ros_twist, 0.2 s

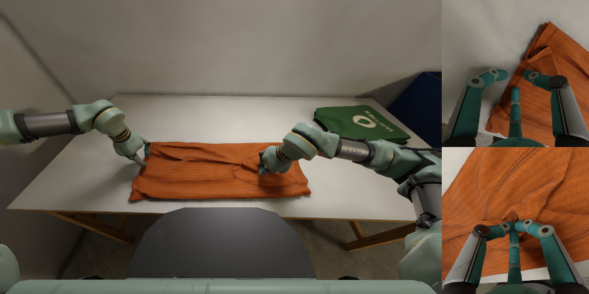R 430 -164 836, 30 15 -94, -84 -42 -34, 1, tips 0 -9 144, 7 3 144, -8 2 144. L 482 326 827, 14 0 -99, 86 -50 12, 32, tips 0 24 147, 21 -12 147, -21 -12 147. Base. Head 0 48. Camera 104 1 1320, 67 0 -74, 0 -100 0

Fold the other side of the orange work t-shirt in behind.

right_twist: {linear: {x: 0.000, y: 0.000, z: 0.000}, angular: {x: 0.00, y: 0.00, z: 0.00}}
right_gripper: {position: 0.014}
right_thumb: {thumb_x: 0.000, thumb_y: 0.000, thumb_z: 0.000}
right_index: {index_x: 0.000, index_y: 0.000, index_z: 0.000}
right_middle: {middle_x: 0.000, middle_y: 0.000, middle_z: 0.000}
left_twist: {linear: {x: -0.018, y: 0.002, z: 0.023}, angular: {x: 0.00, y: 0.00, z: 0.00}}
left_gripper: {position: 0.033}
left_thumb: {thumb_x: 0.000, thumb_y: 0.000, thumb_z: 0.000}
left_index: {index_x: 0.000, index_y: 0.000, index_z: 0.000}
left_middle: {middle_x: 0.000, middle_y: 0.000, middle_z: 0.000}
cmd_vel: {linear: {x: 0.000, y: 0.000}, angular: {z: 0.00}}
head: {pan: 0.00, tilt: 0.00}
